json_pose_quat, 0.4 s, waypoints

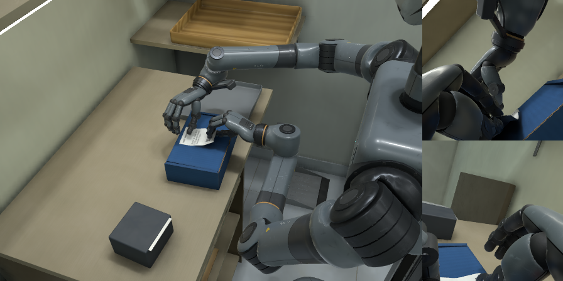R 606 -128 114, -6 60 -80, 51 71 49, 30, tips 17 23 124, 26 70 125, 6 70 125, -15 71 121. L 516 -166 101, 76 10 -65, -65 6 -76, 0, tips 17 -43 123, 24 -56 124, 6 -55 124, -13 -53 120. Base. Camera 145 615 880, 32 -65 -68, -91 -41 -4
{"right": {"position": [0.606, -0.128, 0.114], "rotation": [0.113, -0.242, -0.917, -0.297], "gripper": 0.030, "thumb": [0.017, 0.023, 0.124], "index": [0.026, 0.070, 0.125], "middle": [0.006, 0.070, 0.125], "ring": [-0.015, 0.071, 0.121]}, "left": {"position": [0.516, -0.166, 0.101], "rotation": [0.335, -0.636, 0.647, -0.255], "gripper": 0.000, "thumb": [0.017, -0.043, 0.123], "index": [0.024, -0.056, 0.124], "middle": [0.006, -0.055, 0.124], "ring": [-0.013, -0.053, 0.120]}, "base": [0.000, 0.000, 0.000]}

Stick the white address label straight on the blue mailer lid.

{"right": {"position": [0.606, -0.128, 0.112]}, "left": {"position": [0.516, -0.167, 0.101], "rotation": [0.336, -0.640, 0.642, -0.253], "thumb": [0.019, -0.048, 0.121], "index": [0.024, -0.052, 0.123], "ring": [-0.013, -0.054, 0.120]}}
